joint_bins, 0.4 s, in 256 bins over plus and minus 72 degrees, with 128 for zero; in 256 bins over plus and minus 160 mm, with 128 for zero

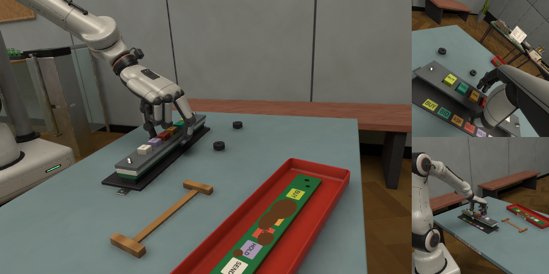R joints -35 2 125 -45 26 48, 516 276 904, 0 0 -100, 98 20 0, 74, tips 21 18 177, 34 114 178, 9 113 178, -14 59 84, -31 56 77. Torso joints 438. Base. Camera 1041 -253 1182, -56 74 -37, 82 57 -9

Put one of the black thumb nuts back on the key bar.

128 126 126 133 132 121 142 128 128 128 128 128 128 128 128 128 128 128 132 129 127 132 128 128 128 128
